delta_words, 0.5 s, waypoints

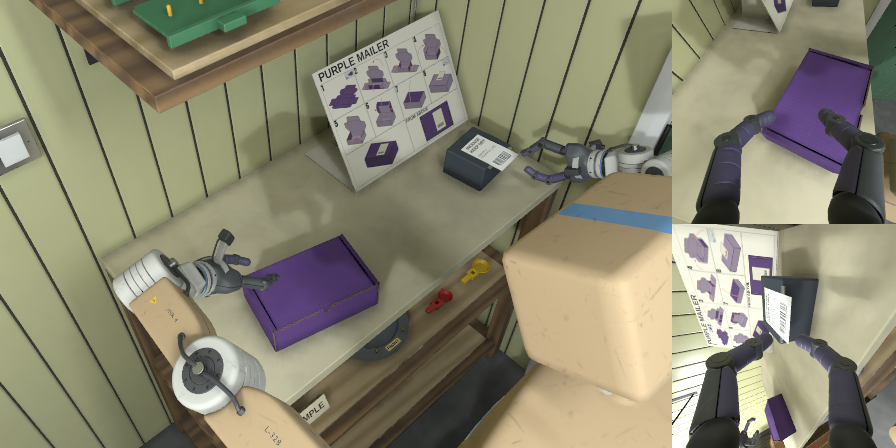R 440 947 1057, -70 45 56, 34 89 -30, 26, tips 0 -21 146, 0 21 147. L -160 912 724, 43 62 66, 84 0 -54, 50, tips 0 48 146, 0 -18 147. Base. Camera 1053, 0 74 67, 100 0 0

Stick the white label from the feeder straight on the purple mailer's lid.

R right 4 down 14 away 4 tipaway 2 cw 1 tipleft 1 open 1i500499500 L close 11t500500500i500511500 B500500500
